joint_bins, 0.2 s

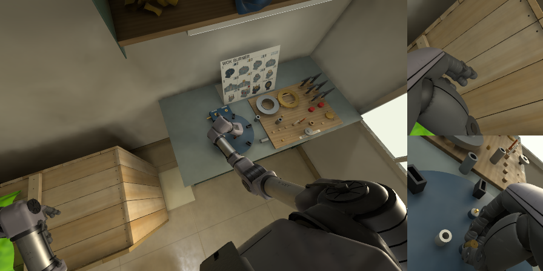R joints 12 1 60 -34 -85 115, 421 -383 62, 1 1 -100, -31 -95 -1, 5, tips 16 35 124, 21 56 125, 5 53 124, -12 43 55, -28 40 50. L joints 12 37 99 23 -105 0, 410 524 292, -54 22 -81, -84 -13 52, 96, tips 15 12 123, 26 -105 124, 5 -106 125, -16 -106 122, -40 -102 103. Torso joints 786. Base. Camera 208 -29 943, 31 -19 -93, -53 -85 0

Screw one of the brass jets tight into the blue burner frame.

156 133 91 161 100 194 0 128 128 128 128 128 128 128 128 128 128 128 128 128 128 128 128 128 128 128 128 128 255 128 128 128 128 128 128 128 128 128 128 128 128 128 128 128 128 128 128 128
